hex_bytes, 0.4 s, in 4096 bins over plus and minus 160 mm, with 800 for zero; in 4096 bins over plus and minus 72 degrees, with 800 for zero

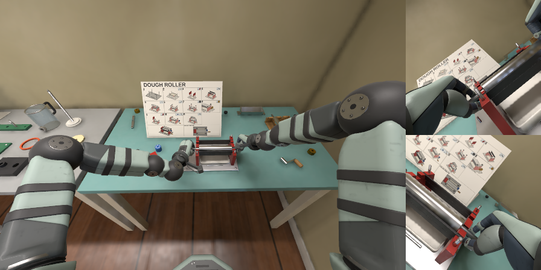R 160 547 440, -26 97 0, -1 0 100, 0, tips 13 29 104, 14 45 106, 5 38 53, -8 36 47. L -44 546 439, 28 83 49, 2 50 -86, 0, tips 11 -32 104, 14 -48 105, 5 -37 53, -8 -36 47. Base. Camera 1480, 0 72 70, 100 0 0

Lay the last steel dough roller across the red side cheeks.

800800800800800800BA47FF7867FD7F687C7FE8017EE8428017F484E800800800800800800BFD80A8848007F67747FF8017FC83C80181A84A800800800
